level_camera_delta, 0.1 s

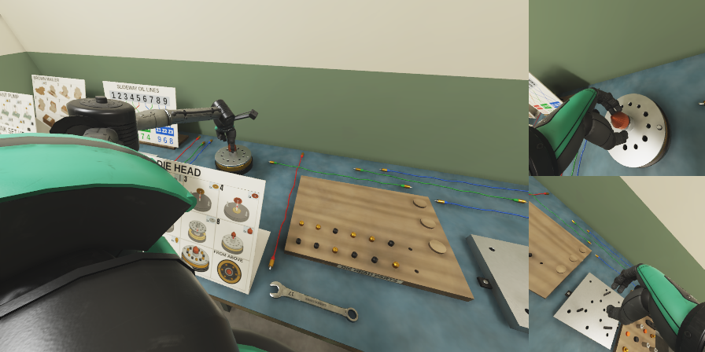R 625 250 138, 1 100 1, 24 -1 97, 31, tips 15 23 124, 24 70 125, 6 70 125, -10 40 66, -21 39 60. L -145 455 710, 0 100 0, 23 0 -97, 38, tips 15 -20 125, 24 -73 125, 6 -73 125, -10 -41 65, -22 -40 59. Base. Head 43 40. Camera 558, -1 66 75, 100 2 0

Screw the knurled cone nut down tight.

R500500500500500500501t500500499r500500500l500500500 L500500501501444500500t501500500i500501500m500501500r500501501l501501501 B500500500
